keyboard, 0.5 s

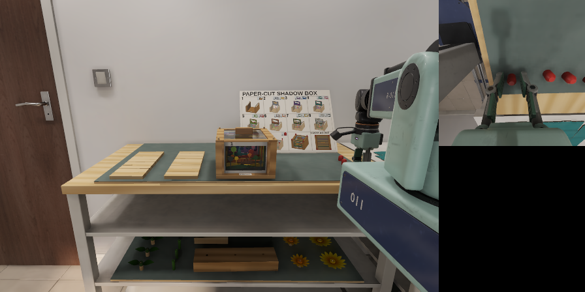R 460 283 731, 0 100 0, 2 0 100, 31. Base. Camera 1108, 0 25 97, 100 1 0

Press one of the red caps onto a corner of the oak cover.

> r16 x31
